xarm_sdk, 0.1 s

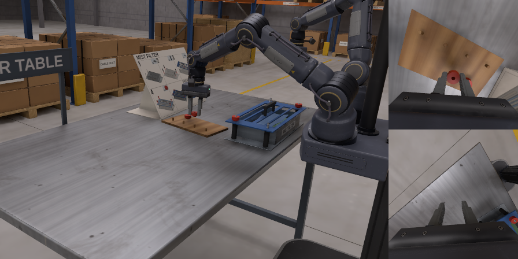R 390 -414 193, 0 0 -100, -82 57 0, 39. L 618 143 52, 0 1 -100, 97 22 0, 28. Base. Camera -144 1409 491, 49 -81 -33, -85 -53 5
right.set_servo_cartesian([389.6, -413.9, 192.5, 180.0, -0.2, -124.9])
right.set_gripper_position(299)
left.set_servo_cartesian([617.6, 143.2, 52.3, 179.9, -0.3, 102.9])
left.set_gripper_position(216)
base.move(0.0, 0.0, 0.0)

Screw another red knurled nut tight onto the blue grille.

right.set_servo_cartesian([389.7, -414.0, 192.4, 180.0, -0.2, -124.9])
left.set_servo_cartesian([614.5, 142.2, 77.5, 179.9, -0.2, 102.9])
left.set_gripper_position(2)
base.move(-0.1, 0.0, 0.0)
